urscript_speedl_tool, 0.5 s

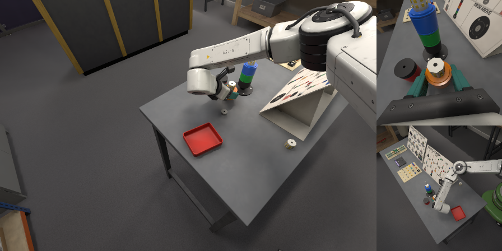R 179 496 540, 65 60 47, 59 0 -81, 55. Base. Head -36 54. Camera 545, 0 81 59, 100 0 0

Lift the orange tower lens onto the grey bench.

speedl(in_tool([-0.026, 0.001, 0.019, 0.00, 0.00, 0.00]), a=5)
rq_move(128)
set_base([0.000, 0.000, 0.000])
set_head([0.00, 0.00])
